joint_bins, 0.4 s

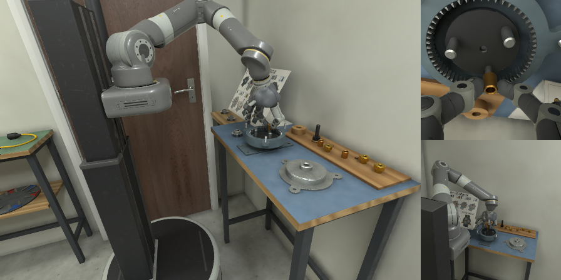R joints -46 65 -70 129 -55 -80 6, 538 -40 79, 30 19 -94, -38 92 7, 13, tips 0 -20 175, 30 95 176, 0 17 177, -30 94 176. Torso joints 862. Camera 176 -758 372, 15 90 -41, 98 -19 -7

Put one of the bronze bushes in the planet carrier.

129 133 131 127 134 127 126 0 128 128 128 128 128 128 128 128 128 128 128 128 128
